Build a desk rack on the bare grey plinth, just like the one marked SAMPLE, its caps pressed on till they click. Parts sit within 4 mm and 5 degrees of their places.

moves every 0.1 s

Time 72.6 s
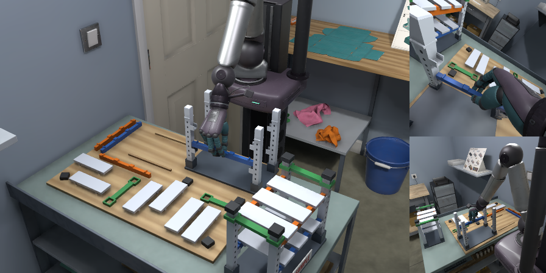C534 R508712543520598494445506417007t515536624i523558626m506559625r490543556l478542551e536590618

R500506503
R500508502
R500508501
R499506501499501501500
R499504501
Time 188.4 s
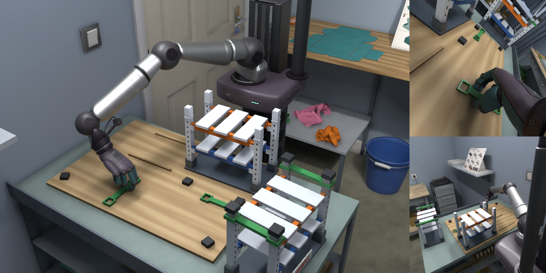C534 R430738536501600499583499444023t515526625i524564625m507564625r490540566l478539560e464655605

Rt500507499i500495500m500495500
Rt500508499i500495500m500495500
Rt500508499i500495500m500497500
Rt500503499i500497500m500500499
Rt500507498i499498499m499497498l501500499
Rt501512496i499496498m499495497r500500497l501500497
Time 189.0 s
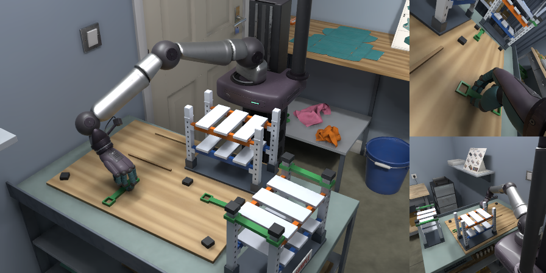C534 R430738536500600499583499444015t515529625i524559626m507560625r490540566l478539560e464655605

Rt501517495i499495497m499493497
R501499501r500500497
R501491501t501515496i499494498r500500497l501500497
R502481501
R505465504r500500497
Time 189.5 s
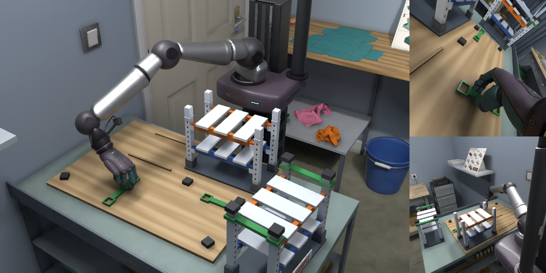C534 R430736536501600499583499444013t515531625i524559625m506559625r490540561l479539555e465654606

R510453509t501514496r500500497l500500498
R518443516501500499500
R526439523r500501497l500501498
R533438529502500498500e521434527
R537440533
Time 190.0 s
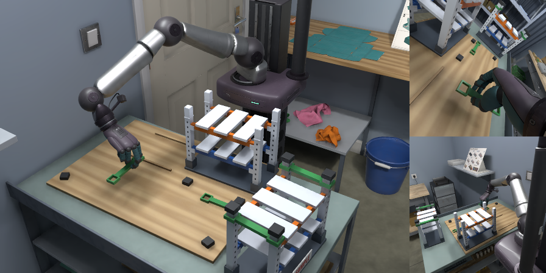C534 R436716542501600500583499444013t515531625i524559625m506559625r490541558l479540552e469634613

R540442535r500501499l500501499
R541444536
R543445537500499500500
R544446538r499501499l500501499
R547448538
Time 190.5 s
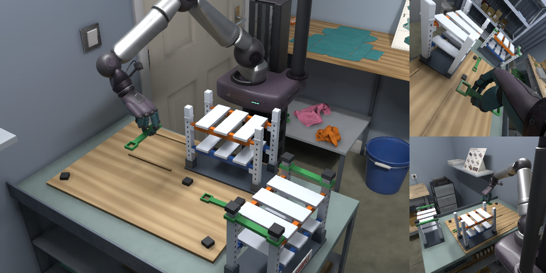C534 R450697554502600500583499444013t515531625i524559625m506559625r490541557l478541551e482610627

R549451538
R553455537500500501500
R556459535
R561466533500500501500
R565474530500500501500
